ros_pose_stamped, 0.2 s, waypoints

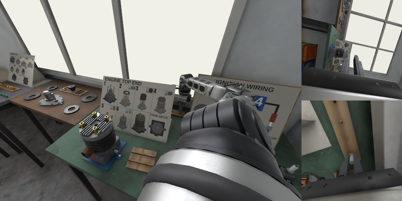R 206 -692 50, 0 0 -100, 14 -99 0, 12. L 480 269 220, 36 -93 0, 0 0 100, 13. Base. Head -60 34. Camera 84 -77 526, 41 -72 -57, -87 -50 0
right_pose: {position: {x: 0.2062, y: -0.6917, z: 0.0498}, orientation: {x: 0.998, y: 0.070, z: 0.001, w: 0.001}}
right_gripper: {position: 0.0118}
left_pose: {position: {x: 0.4800, y: 0.2694, z: 0.2196}, orientation: {x: 0.697, y: 0.127, z: 0.129, w: 0.694}}
left_gripper: {position: 0.0126}
base: {forward: 0.0000, left: 0.0000, turn_left: 0.000}
head: {pan: -1.051, tilt: 0.601}

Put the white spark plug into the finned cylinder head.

right_pose: {position: {x: 0.2071, y: -0.6912, z: 0.0688}, orientation: {x: 0.998, y: 0.070, z: 0.002, w: 0.002}}
right_gripper: {position: 0.0083}
base: {forward: -0.0001, left: 0.0000, turn_left: 0.000}
head: {pan: -1.049, tilt: 0.601}
